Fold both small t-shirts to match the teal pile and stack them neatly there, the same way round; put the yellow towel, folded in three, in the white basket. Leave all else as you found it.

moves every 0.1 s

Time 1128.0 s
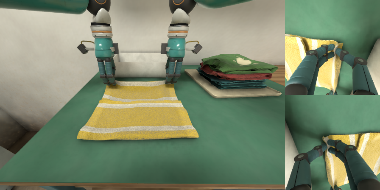C536 R528542333500600493500493400000t500478643i512495644m488495644e584473289 L471542332500600494500506600000t500516644i512499646m488499646e413481287 E500536

R500496500 L500495500
R500497500 L500496500
R500498500
hold
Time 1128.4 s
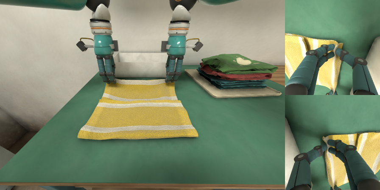C536 R528541333500600493500493400000t500478643i512495644m488495644e585473290 L471541332500600494500506600000t500516644i512499646m488499646e413480287 E500536

hold
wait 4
R500499498 L500499499
R500497496 L499497498
R500494494 L499495496
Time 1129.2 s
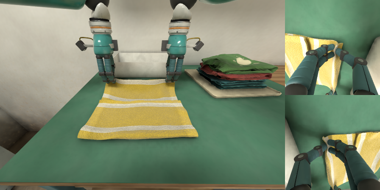C536 R528540332500600493500493400000t500478643i512495644m488495644e585472289 L471540331500600494500506600000t500516644i512499646m488499646e413480287 E500536

R500492492501500500500 L499493495
R501491490 L499491494
R501491489 L499490492
R500491488 L500490491
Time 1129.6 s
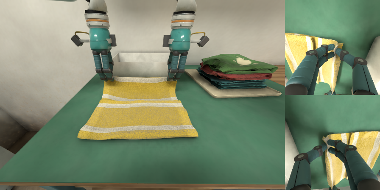C536 R528536328500600494500494400000t500478643i512495644m488495644e588470288 L470536328500600494500506600000t500516644i512499646m488499646e411478286 E500536

R500490487500500500500 L499491491501500500500
R500491487 L499491490
R500491487501500500500 L500491489
R500491487 L500491488501500500500
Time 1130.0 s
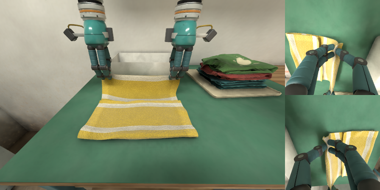C536 R528532322500600496500496400000t500478643i512495644m488495644e592468287 L470532324500600495500505600000t500516644i512499646m488499646e408477285 E500536

R500491486501500500500 L500491488
R500491486501500500500 L500491486501500500500
R500491486502500500500 L500491485502500500500
R500492485 L500492485
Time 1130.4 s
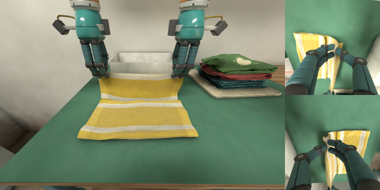C536 R528528316500600498500498400000t500478643i512495644m488495644e595466286 L470528318500600498500502600000t500516644i512499646m488499646e404475284 E500536

R500494485501500500500 L500494485501500500500
R500496485501500500500e506494497 L500496485501500500500
R500498485502500500500 L500498485502500500500
R500500485 L500500485
